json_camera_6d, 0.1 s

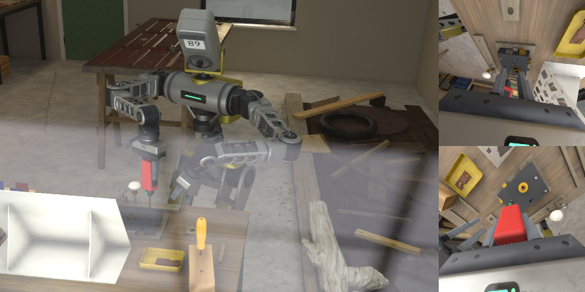R -233 94 1818, -4 92 39, -81 -26 53, 42. L -141 156 1797, -48 62 62, -41 46 -79, 24. Base. Camera 1027, 3 -92 -39
{"right": {"position": [-0.233, 0.094, 1.818], "rotation": [-0.584, 0.298, -0.755, -0.811, -0.255, 0.527], "gripper": 0.042}, "left": {"position": [-0.141, 0.156, 1.797], "rotation": [0.772, 0.635, -0.035, -0.413, 0.458, -0.788], "gripper": 0.024}, "base": [0.000, 0.000, 0.000]}

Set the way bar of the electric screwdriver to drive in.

{"right": {"position": [-0.233, 0.107, 1.824], "rotation": [-0.584, 0.301, -0.754, -0.811, -0.256, 0.526], "gripper": 0.032}, "left": {"position": [-0.122, 0.175, 1.797], "rotation": [0.896, 0.436, -0.084, -0.306, 0.470, -0.828], "gripper": 0.024}, "base": [0.000, 0.000, 0.000]}
